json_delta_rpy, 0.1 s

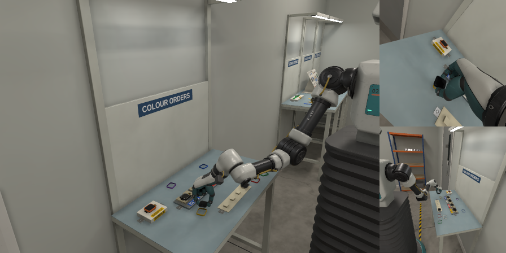R 530 -422 72, 0 0 -100, 50 -87 0, 17, tips 15 24 124, 15 68 125, 6 45 63, -10 42 56, -22 41 51. Base. Camera 1113 208 694, -61 -72 -33, -76 65 -4

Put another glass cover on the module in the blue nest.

{"arm": {"position": {"x": -1.2, "y": -0.2, "z": 0.6}, "grip": 0.03}, "base": {"forward": 3.1, "left": 0.5, "turn_left": -0.4}}
